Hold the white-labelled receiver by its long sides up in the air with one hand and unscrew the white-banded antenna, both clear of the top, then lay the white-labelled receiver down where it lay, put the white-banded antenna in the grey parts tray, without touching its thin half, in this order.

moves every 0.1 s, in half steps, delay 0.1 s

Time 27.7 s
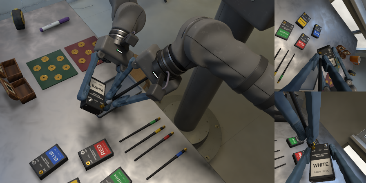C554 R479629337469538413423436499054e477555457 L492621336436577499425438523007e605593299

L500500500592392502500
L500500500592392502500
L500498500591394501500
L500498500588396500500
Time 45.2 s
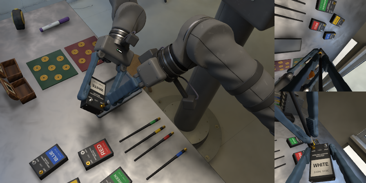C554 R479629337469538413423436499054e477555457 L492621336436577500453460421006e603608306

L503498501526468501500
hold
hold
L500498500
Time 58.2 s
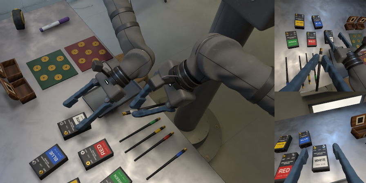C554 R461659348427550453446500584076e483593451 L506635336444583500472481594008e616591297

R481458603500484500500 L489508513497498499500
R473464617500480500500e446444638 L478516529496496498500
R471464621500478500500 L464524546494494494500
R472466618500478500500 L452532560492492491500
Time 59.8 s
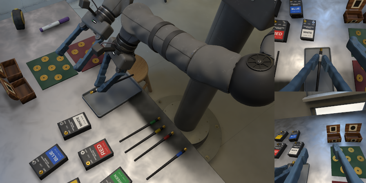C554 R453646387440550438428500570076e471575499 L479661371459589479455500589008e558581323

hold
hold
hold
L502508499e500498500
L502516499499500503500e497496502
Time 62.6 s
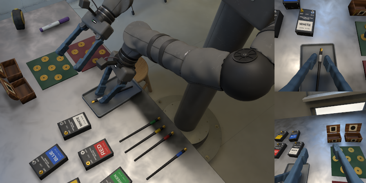C554 R453646387440550438428500570076e471575499 L480672371456587477455500589021e556581326

L502452499
L507438496
L518432492
L539430484
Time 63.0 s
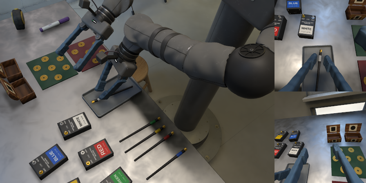C554 R453646387440550438428500570076e471575499 L480664371456587478455500589021e557575324

L560432476
L572436469
L577444469e553448453
L564456474
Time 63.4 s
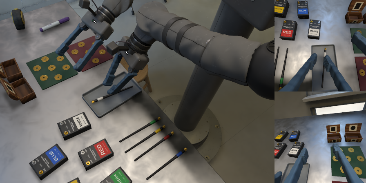C554 R453646387440550438428500570076e471575499 L492651366455587478455500589021e565566316

L547470482
L526484489
hold
hold
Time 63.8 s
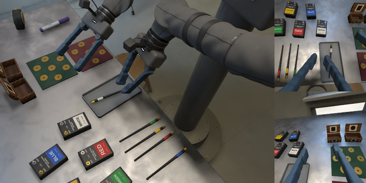C554 R453646387440550438428500570076e471575499 L498647364456587478455500589021e569562312

hold
hold
hold
hold
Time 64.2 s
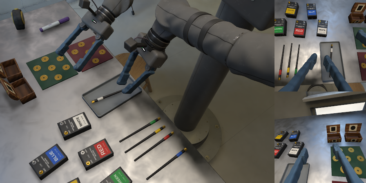C554 R453646387440550438428500570076e471575499 L498647364456587477455500589021e569562312

hold
hold
hold
hold
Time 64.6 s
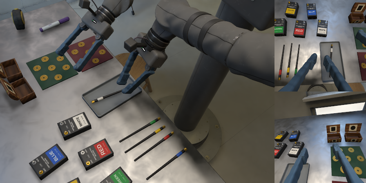C554 R453646387440550438428500570076e471575499 L498647364456587477455500589021e569562312

done
